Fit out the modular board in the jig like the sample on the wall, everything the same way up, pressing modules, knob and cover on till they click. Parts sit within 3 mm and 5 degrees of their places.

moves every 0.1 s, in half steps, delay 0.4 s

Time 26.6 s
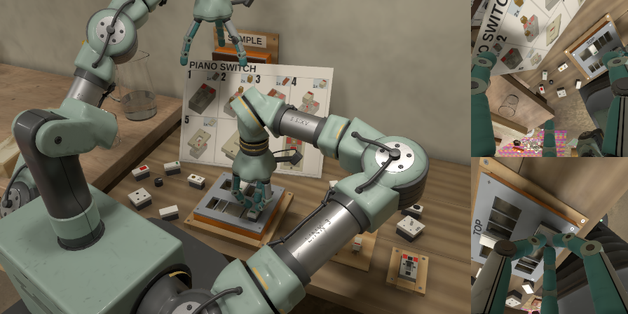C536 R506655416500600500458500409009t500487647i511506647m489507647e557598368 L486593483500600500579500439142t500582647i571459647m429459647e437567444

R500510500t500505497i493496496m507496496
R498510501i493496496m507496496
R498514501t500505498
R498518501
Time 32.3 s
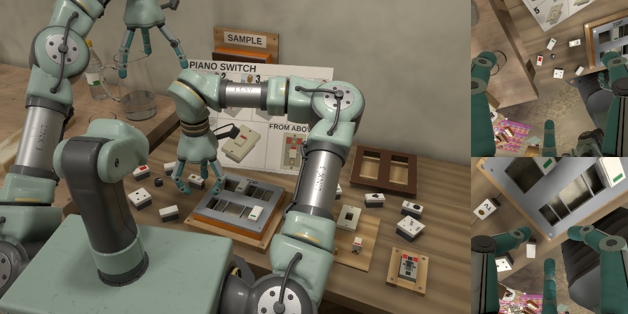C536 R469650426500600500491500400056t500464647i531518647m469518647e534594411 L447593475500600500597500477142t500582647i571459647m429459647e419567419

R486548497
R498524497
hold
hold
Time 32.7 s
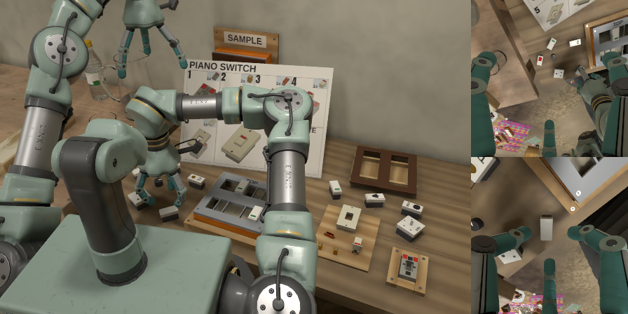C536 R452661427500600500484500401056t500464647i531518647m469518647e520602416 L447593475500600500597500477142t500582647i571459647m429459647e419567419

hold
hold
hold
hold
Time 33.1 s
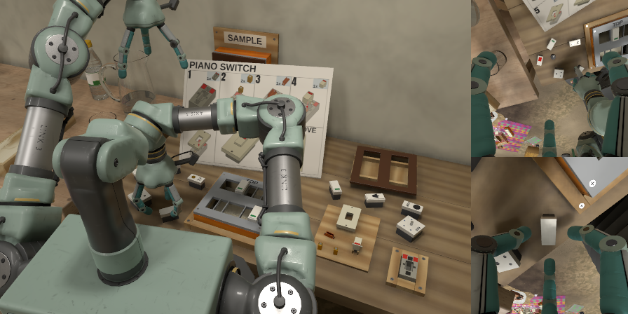C536 R451666427500600500483500401056t500464647i531518647m469518647e520604417 L447593475500600500597500477142t500582647i571459647m429459647e419567419

R503498498
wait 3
R500508500500502500500t500504500i496498500m504498500
R498518501500504500500t500512500i489494500m510494500
R498524501t500512500m510494500
R500522500t500512500i489494500m511494500
Rt500502499i497498499m503498499
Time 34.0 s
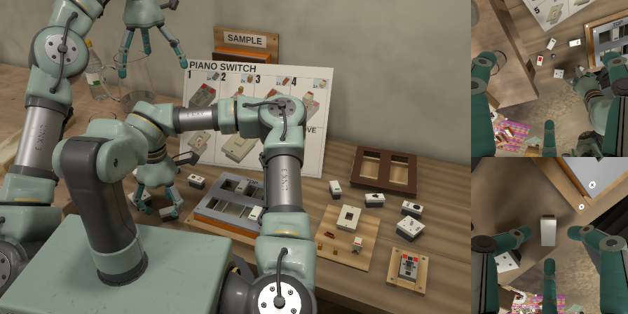C536 R451666427500600500484500401056t500464647i531518647m469518647e520604417 L447593475500600500597500477142t500582647i571459647m429459647e419567419

Rt500507497i491495496m509495496
Rt500501500i498499500m501499500
Rt500506499i493496498m507496498
Rt500509497i488493495m511493495
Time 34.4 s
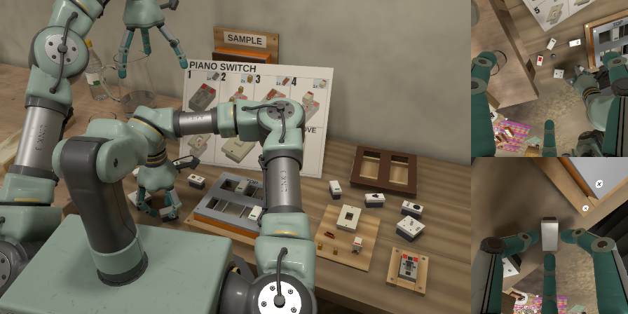C536 R451670427500600500482500402030t500478647i520512647m480512647e520607418 L447593475500600500597500477142t500582647i571459647m429459647e419567419

Rt500512495i485491492m515491492
Rt500512495i485491492
hold
Rt500512495m514492493
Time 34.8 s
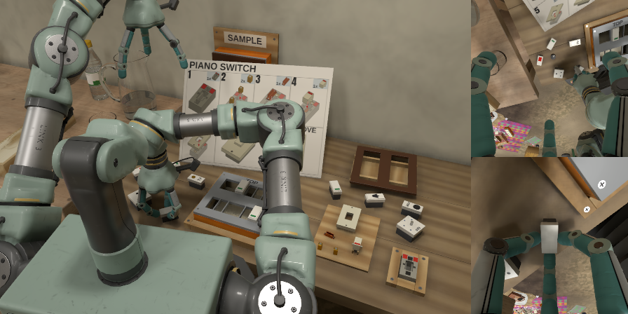C536 R451670427500600500482500402025t500479646i517510646m482510646e520607418 L447593475500600500597500477142t500582647i571459647m429459647e419567419

Ri485490492
hold
Rt500513494i485490491m515492492
R501492497
R501478497
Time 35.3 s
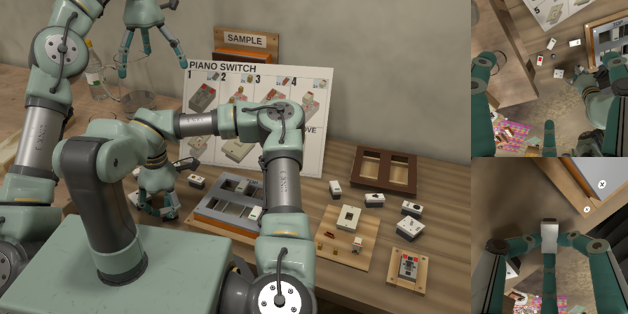C536 R451670427500600500482500402021t500481646i516510646m484509645e520607418 L447593475500600500597500477142t500582647i571459647m429459647e419567419

R505456497502492499500
R512430497503480498500
R532414494505464497500
R554408492506448499500
R582418489507436496500
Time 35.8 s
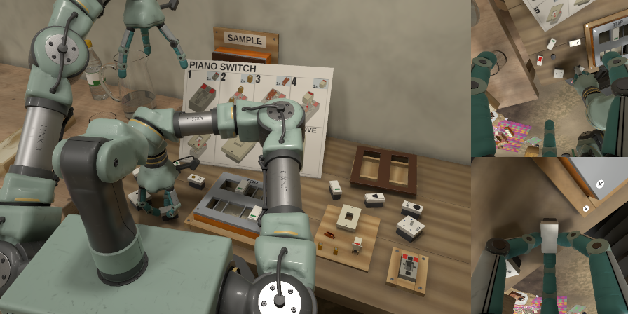C536 R451669427500600500482500402021t500481646i516510646m485509645e520607417 L447593475500600500597500477142t500582647i571459647m429459647e419567419

R607434487507428496500
R621456483507426493500
R621476483507430493500
R606496486505440492500
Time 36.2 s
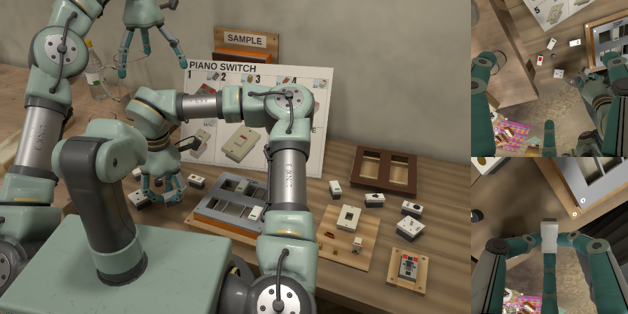C536 R458654427501600504508503400021t500481646i516510646m485509645e527594412 L447593475500600500597500477142t500582647i571459647m429459647e418567419

R584516488503454493500
R557530493502470496500
R532534494i485489491m514492493
R512526497
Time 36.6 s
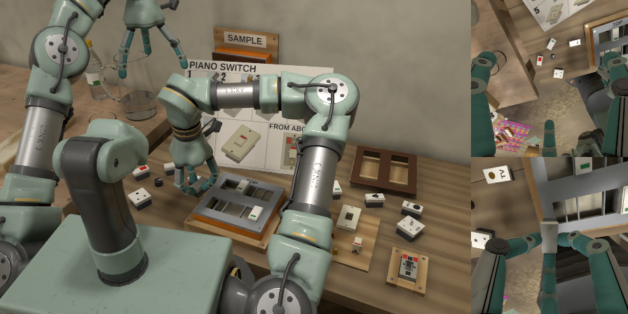C536 R475649425502600508543507410021t500481646i516510646m485509645e540589406 L447593475500600500597500477142t500582647i571459647m429459647e419567419

hold
R499504498
hold
hold
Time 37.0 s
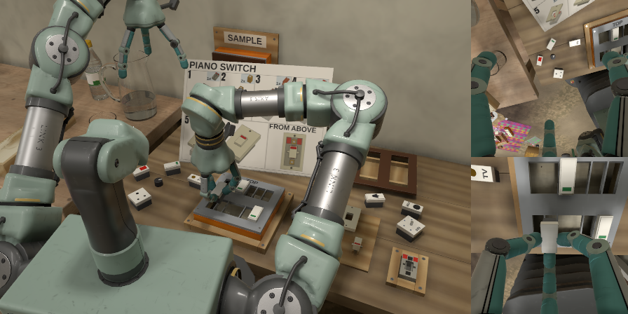C536 R485654424502600510558507419021t500481646i516509646m485509645e552591402 L447593475500600500597500477142t500582647i571459647m429459647e419567419

hold
hold
R497498499
hold
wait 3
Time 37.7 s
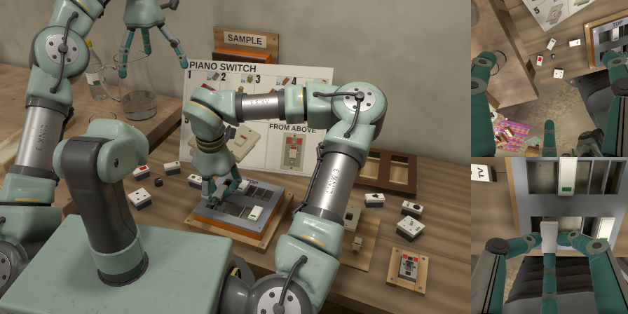C536 R485655424502599510558507418021t500481646i516509646m485509645e552592403 L447593475500600500597500477142t500582647i571459647m429459647e419567419

R500504496499500498500
R499510494
R499514494
R500514496
R500514496
R501512494
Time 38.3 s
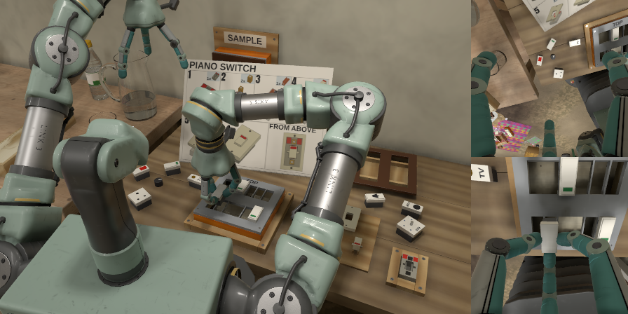C536 R485655424502600510558507418021t500481646i516509646m485509645e551592403 L447593475500600500597500477142t500582647i571459647m429459647e419567419

R500512493498500501500i486488491m514493493
R500510493497500502500
R501508497490500504500
R503506501485500507500
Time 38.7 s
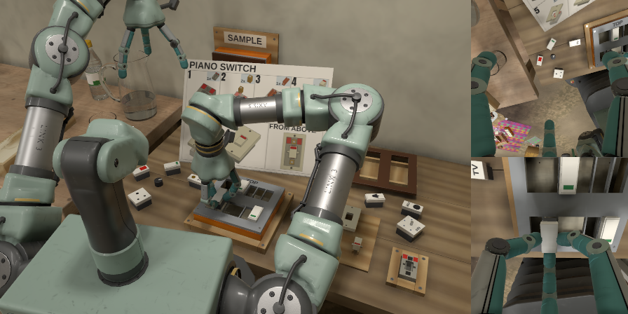C536 R485658423503600509558506418021t500481646i516509646m485509645e551594404 L447593475500600500597500477142t500582647i571459647m429459647e419567419

R502502503484500508500
R502500503485500507500
hold
hold
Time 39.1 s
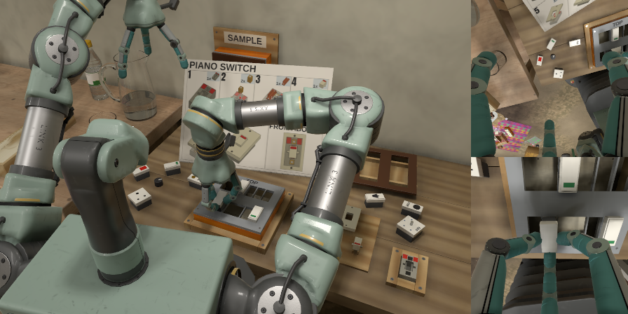C536 R485660423502600507557504418021t500481646i517509646m485509645e552596404 L447593475500600500597500477142t500582647i571459647m429459647e419567419

hold
hold
Rt500507497i492494496m507496497
Rt500501500i499500500m501500500
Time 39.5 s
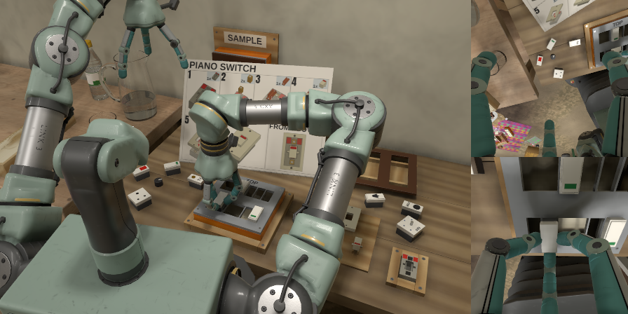C536 R485660423498600499557500418021t500481646i517509646m485509645e553598405 L447593475500600500597500477142t500582647i571459647m429459647e419567419

Rt500498500i501501500m499501500
Rt500497500i502501500m498501500
Rt500496500i503501500m497502500
Rt500493500i507503500m492504500
Rt500494500i507504500
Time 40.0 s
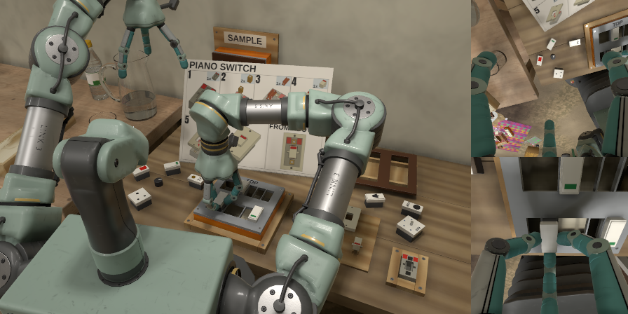C536 R485660423498600499557500418023t500480646i517510646m484510646e553598405 L447593475500600500597500477142t500582647i571459647m429459647e419567419

hold
Ri503502501m497502501
Rt500499501m498501501
hold
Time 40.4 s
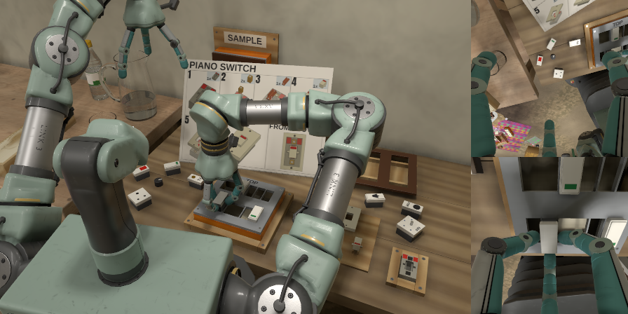C536 R485660423498600499557500418031t500475646i520511646m481512646e553598405 L447593475500600500597500477142t500582647i571459647m429459647e419567419

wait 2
R501478502t500505500i496498500m504498500
R503462508t500506500i495498500m504497500
R505462511502500499500t500506500i495498500m505497500
R505478511502500496500t500506500i495497500m505497500
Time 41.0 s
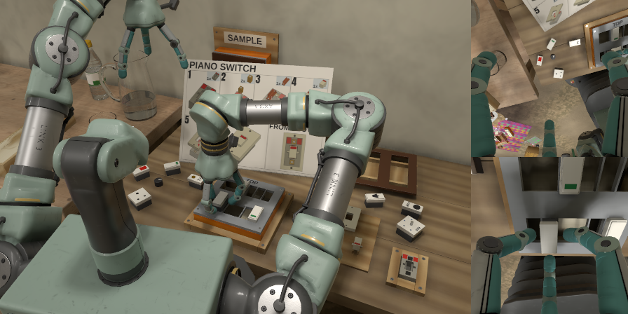C536 R485660423498600499557500418043t500471647i526514647m475515647e553598405 L447593475500600500597500477142t500582647i571459647m429459647e419567419

R503492508t500506500i495497500m505497500
Rt500506500i495497500m505497500
Rt500506500i495497500m505497500
R500500500t500506500i495497500m505497500
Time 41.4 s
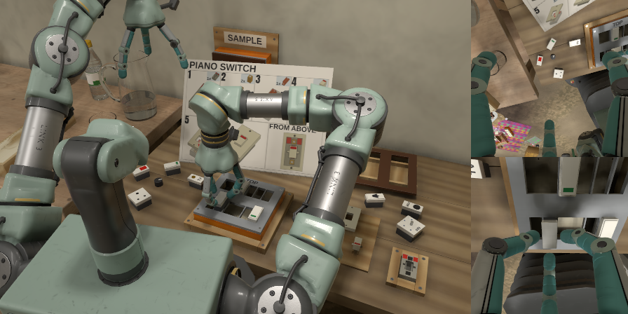C536 R486656425498600499557500418032t500477647i522513647m479512647e553595404 L447593475500600500597500477142t500582647i571459647m429459647e419567419

Rt500506500i495497500m505497500
Rt500506500i495497500m505497500
R501500497t500506500i495497500m505497500
R501502497t500506499i495497499m505497499
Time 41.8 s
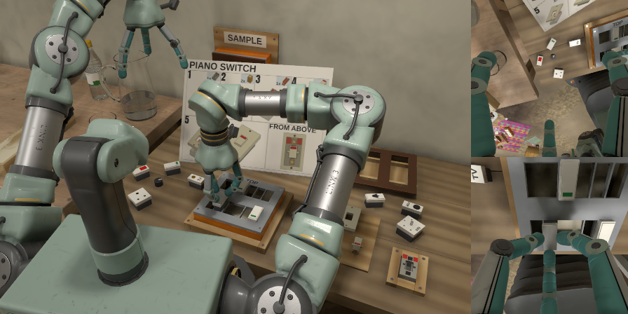C536 R486655426500600499557500418019t500484647i516509647m485509647e552594403 L447593475500600500597500477142t500582647i571459647m429459647e419567419

R501508497t500506499i494497499m505497499
R499514498i495497500m505497500
R499520498i495497500m505497500
R500524496t500506497i493495496m507495496
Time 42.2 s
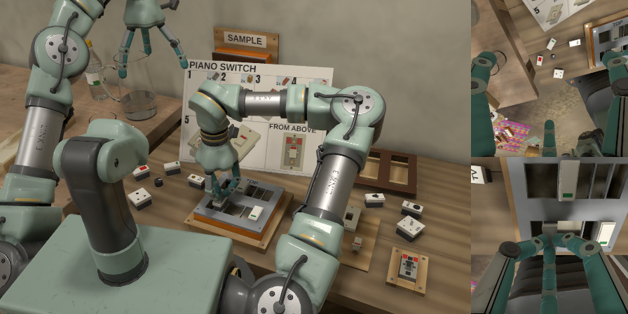C536 R486656426500600500557500418004t500492647i510506647m491505647e552595404 L447593475500600500597500477142t500582647i571459647m429459647e419567419

R501530497t500517490i480488485m520488485
R499530498t500526482i470483473m530483473
R501534497t500528481i469482471m531482471
R501538494
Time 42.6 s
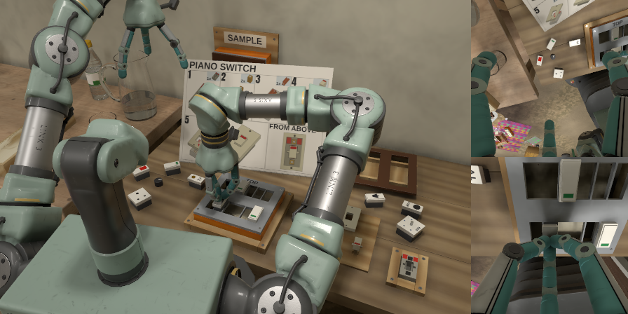C536 R486657426500600500557500418000t500493648i507504648m493504648e552595404 L447593475500600500597500477142t500582647i571459647m429459647e419567419

Rt500526482i470482473m530482473
R502528496
hold
hold
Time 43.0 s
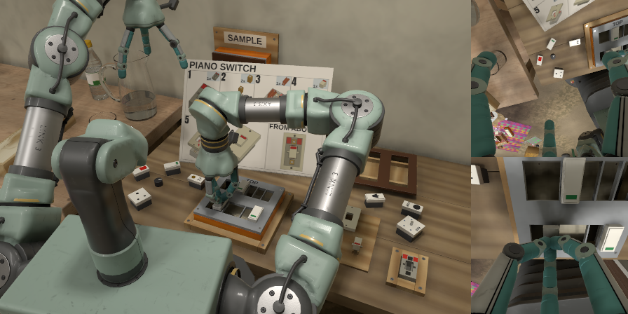C536 R486661426500600501557501418000t500496646i505504646m495504646e552598405 L447593475500600500597500477142t500582647i571459647m429459647e419567420

R502512496t500521485i474484477m526484477
R505496497t500501496i493495492m507495492
R523470502499502498500t500477500i517509500m483509500
R546444509499506498500t500472501i525514501m474514501
R586440522500516500500t500473502
R621456531500524500500
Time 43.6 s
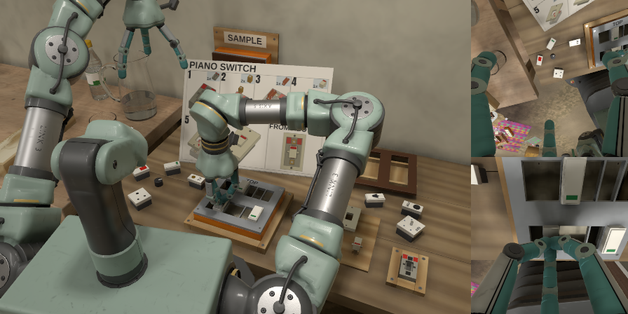C536 R486661426500600501557501418000t500495646i505504646m495504646e552598405 L447593475500600500597500477142t500582647i571459647m429459647e419568420

R649480542500532500500i507504500
R659492547500534500500
R660498549500534500500i501501500
R659498547500534500500
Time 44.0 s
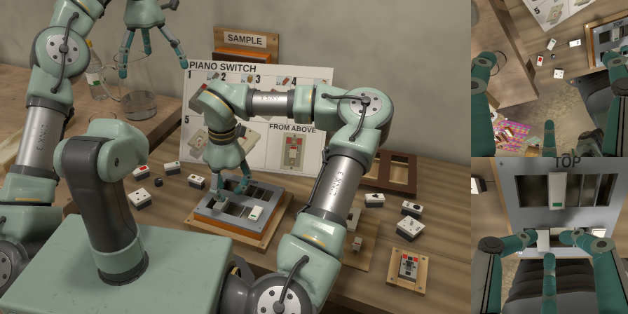C536 R494654429500600500553500415048t500467647i527515646m473516647e560593398 L447593475500600500597500477142t500582647i571459647m429459647e418567419

R658500545501536497500
R657504544501536497500
R651516542501534497500
R639530541502532499500
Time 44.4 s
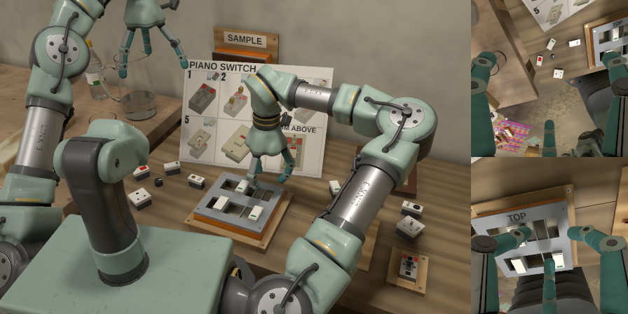C536 R520652436499600499536500407056t500464647i531518646m469518647e574595388 L448593475500600500597500477142t500582647i571459647m429459647e419567419

R610550533502524499500
R578562522501516497500
R542558511501508497500
R517544504
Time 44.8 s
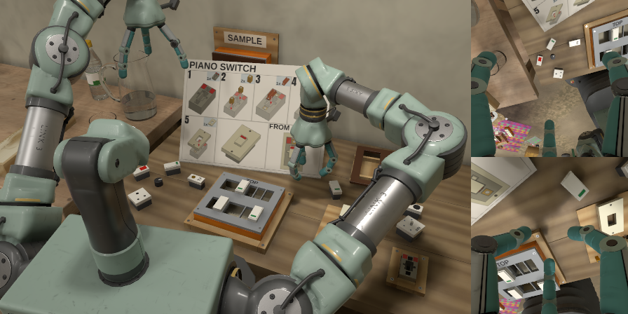C536 R546654444500600499517499401056t500464647i531518646m469518647e580598382 L447593475500600500597500477142t500582647i571459647m429459647e419567419

R503524501
R496510498
hold
hold
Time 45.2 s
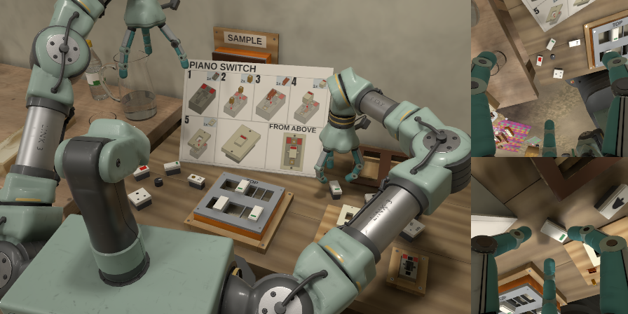C536 R560664448500600499507499400056t500464647i531518646m469518647e583604381 L448593475500600500597500477142t500582647i571459647m429459647e419567419

hold
hold
hold
R496496498
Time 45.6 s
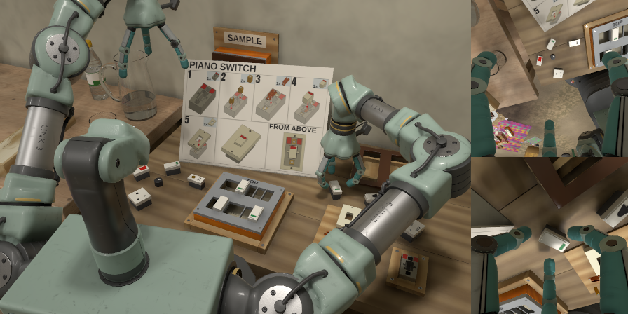C536 R560666448500600500507500400056t500464647i531518646m469518647e583605381 L448593475500600500597500477142t500582647i571459647m429459647e418567419

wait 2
R496506500t500509500i493496500m507496500
R496516500500502500500t500512500i490494500m511494500
R496524500t500512500i490494500
R497520499t500511500i490494500m510494500
R499512498t500504498i496497498m505497498
Rt500503500i498499500m503498500
Rt500503499i497498499m503498499
